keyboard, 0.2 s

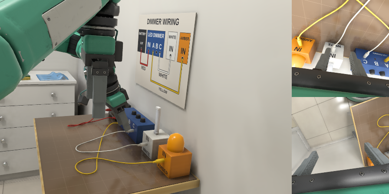R -86 136 465, 0 100 0, -29 0 96, 110. L -50 307 800, 37 91 18, -46 1 89, 45. Base. Camera 424, 2 25 97, 100 -8 0

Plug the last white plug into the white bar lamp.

L> a40 r27 s1 i1 q2 l3 z11
